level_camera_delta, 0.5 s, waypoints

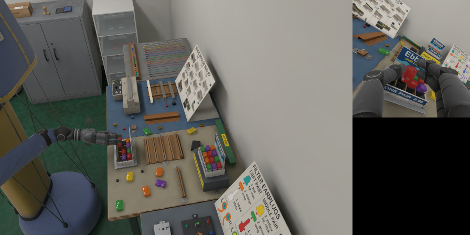R -337 1080 1060, 97 23 10, 21 -48 -85, 24, tips 0 -24 177, 15 21 178, -15 24 179. Base. Camera 1188, -2 67 74, 100 3 0

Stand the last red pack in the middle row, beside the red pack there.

R511501470500499500496t500502500i500500500m500497499 B490532492
